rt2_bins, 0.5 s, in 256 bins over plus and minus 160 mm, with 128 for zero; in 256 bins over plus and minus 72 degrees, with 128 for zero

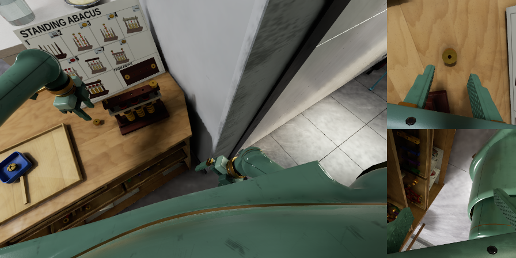R 238 -107 677, 9 56 -82, -63 -61 -48, 110. L 551 274 821, 0 0 -100, 99 -16 0, 46. Camera 139 -16 1322, 44 -11 -89, -25 -97 0

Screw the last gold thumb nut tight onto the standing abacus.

0 128 128 128 128 128 128 0 126 139 117 128 128 144 149
